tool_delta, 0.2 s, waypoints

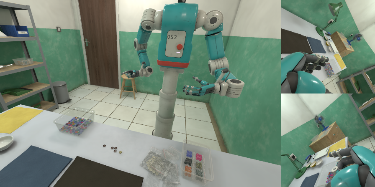R -71 241 758, -41 -2 -91, -91 5 41, 47, tips 10 -8 81, 10 69 82, 4 29 50, -7 26 44, -14 25 42. L 211 182 493, -75 -16 64, 65 -33 68, 63, tips 10 8 81, 14 -69 82, 3 -70 83, -8 -70 80, -19 -69 68. Camera 522, 2 44 90, 100 -4 0

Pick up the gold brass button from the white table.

R500500500500500500500t500500500i500500500m500500499r500500500l500500499 L500500500i499500500m500513499r500507501
